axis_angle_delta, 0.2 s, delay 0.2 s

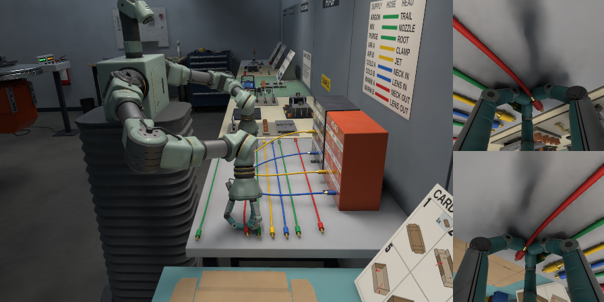R 437 -449 2, 3 -30 -95, 100 9 1, 6, tips 0 -15 133, 6 4 130, -7 8 131. L 438 270 1, 4 31 -95, -99 10 -1, 4, tips 0 15 132, 3 -3 130, -8 -7 130. Camera 464 -1283 553, -8 93 -35, 100 7 -5

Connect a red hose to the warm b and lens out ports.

right position: 0.0 0.3 2.8; rotation: -1.00 0.05 0.02 7.4; gripper: 0.0; thumb: 0.0 1.4 -0.8; index: -1.2 -0.8 -1.0; middle: 1.3 -1.1 -1.2
left position: -0.1 -0.2 2.8; rotation: 1.00 0.02 0.01 7.5; gripper: 0.4; thumb: 0.0 -1.6 -1.0; index: -1.7 1.2 -1.6; middle: 1.7 1.2 -1.5
